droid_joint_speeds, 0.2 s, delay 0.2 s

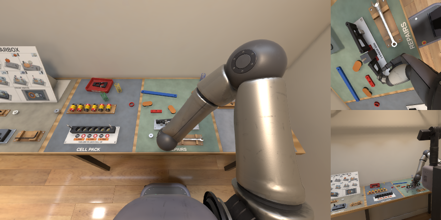R joints 124 3 38 133 46 54 133, 412 -6 70, 93 15 -33, -31 -14 -94, 6, tips 13 26 104, 13 53 105, 6 36 62, -8 34 55. Torso joints 779. Base. Head 0 56. Camera 122 -1 618, 56 0 -83, 0 -100 0

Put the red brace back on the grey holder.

[-0.13, 0.36, 0.17, -0.55, 2.00, 0.09, -2.64, 0.92, 0.000, 0.000, 0.000, 0.000, 0.000, 0.000, 0.000, 0.000, 0.000, 0.000, 0.000, 0.000, 0.003, 0.000, 0.000, 0.00, 0.00, 0.00]
